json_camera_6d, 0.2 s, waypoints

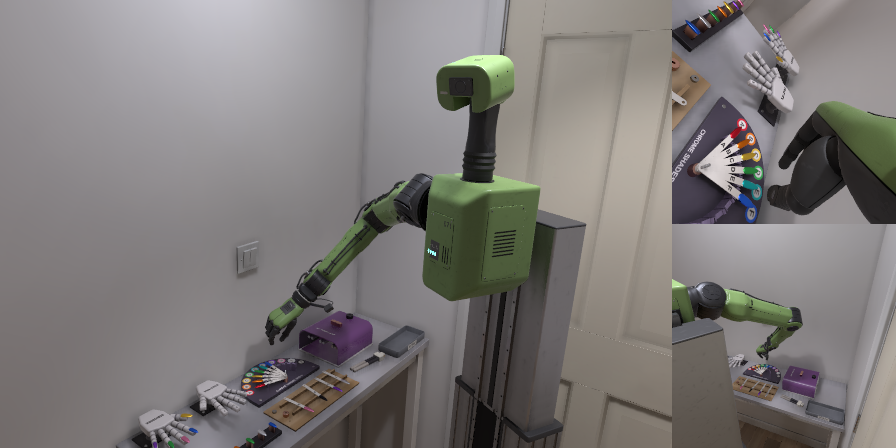R -184 362 1559, -30 82 48, -73 12 -67, 11, tips 15 28 124, 15 65 126, 7 44 74, -10 40 66. Base. Camera 902, 3 -96 -26
{"arm": {"position": [-0.184, 0.362, 1.559], "rotation": [0.610, 0.552, -0.568, -0.734, 0.124, -0.667], "gripper": 0.011, "thumb": [0.015, 0.028, 0.124], "index": [0.015, 0.065, 0.126], "middle": [0.007, 0.044, 0.074], "ring": [-0.010, 0.040, 0.066]}, "base": [0.000, 0.000, 0.000]}

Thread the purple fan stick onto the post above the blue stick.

{"arm": {"position": [-0.184, 0.362, 1.559], "rotation": [0.610, 0.551, -0.569, -0.735, 0.125, -0.667], "gripper": 0.011, "thumb": [0.015, 0.028, 0.124], "index": [0.015, 0.065, 0.126], "middle": [0.006, 0.044, 0.074], "ring": [-0.010, 0.040, 0.065]}, "base": [0.000, 0.000, -0.048]}
